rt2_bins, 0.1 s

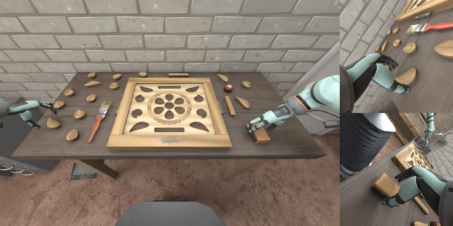R 424 -348 40, 0 0 -100, -6 100 0, 63, tips 13 2 105, 17 79 107, 4 77 105. L 468 496 48, 0 0 -100, -95 32 0, 60, tips 13 -2 105, 18 -74 105, 4 -77 105. Base. Head 0 40. Camera 183 0 451, 61 0 -79, 0 -100 0

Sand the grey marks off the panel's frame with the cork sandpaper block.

0 128 127 125 128 128 128 60 128 129 128 128 128 128 128 127 128 128 128 125 128 128 128 88 128 127 128 128 130 128 128 129 128 128 128 128 128 128
